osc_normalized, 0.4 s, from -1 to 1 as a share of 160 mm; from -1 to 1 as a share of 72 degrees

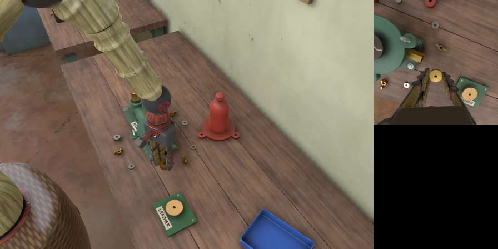R 497 -100 68, -1 0 -100, 5 -100 0, 33. Camera 100 -603 902, 49 48 -72, 67 -74 -3

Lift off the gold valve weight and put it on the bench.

[-0.007, 0.000, -0.156, 0.000, 0.000, 0.000, 0.60]
